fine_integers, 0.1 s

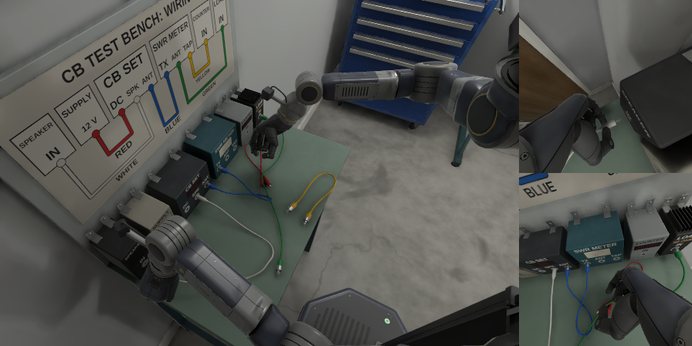R 524 -198 950, -13 70 -70, 82 -31 -47, 12, tips 17 28 106, 17 66 108, 6 43 74, -10 40 66, -21 39 60. L 590 181 887, 29 -40 -87, -2 -91 41, 0, tips 18 -37 106, 19 -56 107, 7 -46 61, -10 -43 55, -22 -42 50. Base. Camera 270 278 1602, 29 -53 -80, -88 -47 -1
52443,-19820,95012,-20575,-11753,-3236,1230,1693,2757,10623,1742,6628,10806,615,4347,7418,-975,4004,6592,-2127,3931,5967,59022,18104,88750,26927,591,4009,0,1845,-3654,10564,1863,-5624,10748,654,-4568,6147,-1044,-4261,5498,-2242,-4220,4969,0,0,0

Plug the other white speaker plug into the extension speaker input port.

52448,-19817,95015,-20573,-11752,-3231,1240,1693,2810,10619,1734,6581,10790,614,4315,7413,-981,4013,6535,-2101,3936,6009,59412,18070,88798,26947,601,4015,20,1996,-4622,10055,2061,-4625,10133,657,-4495,6136,-1067,-4287,5495,-2181,-4238,4942,-3,5,2
